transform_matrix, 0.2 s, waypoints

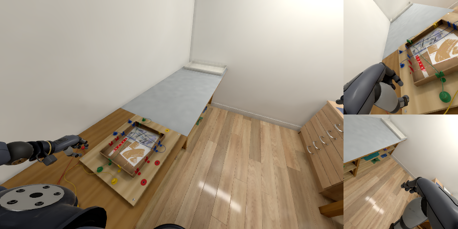R 460 -309 1279, 0 0 -100, 100 0 0, 96, tips 15 -12 123, 21 106 124, 4 106 125, -13 107 122, -28 104 102. L 282 560 933, 15 1 -99, -99 -1 -15, 13, tips 15 -27 124, 15 -66 125, 6 -43 74, -10 -40 67, -21 -39 60. Base. Head 20 40. Camera 130 29 1443, 72 26 -64, 34 -94 0
right matrix: 0.000 1.000 0.000 0.460 1.000 0.000 0.000 -0.309 0.000 0.000 -1.000 1.279; gripper: 0.096; thumb: 0.015 -0.012 0.123; index: 0.021 0.106 0.124; middle: 0.004 0.106 0.125; ring: -0.013 0.107 0.122; little: -0.028 0.104 0.102
left matrix: 0.015 -0.989 0.146 0.282 -1.000 -0.013 0.013 0.560 -0.011 -0.147 -0.989 0.933; gripper: 0.013; thumb: 0.015 -0.027 0.124; index: 0.015 -0.066 0.125; middle: 0.006 -0.043 0.074; ring: -0.010 -0.040 0.067; little: -0.021 -0.039 0.060
base: 0.000 0.000 0.000
head: 0.347 0.698

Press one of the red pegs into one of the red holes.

left matrix: -0.103 -0.981 0.162 0.287 -0.988 0.120 0.099 0.578 -0.117 -0.150 -0.982 0.931; thumb: 0.015 -0.026 0.124; index: 0.015 -0.067 0.125; middle: 0.006 -0.044 0.074; little: -0.021 -0.038 0.059
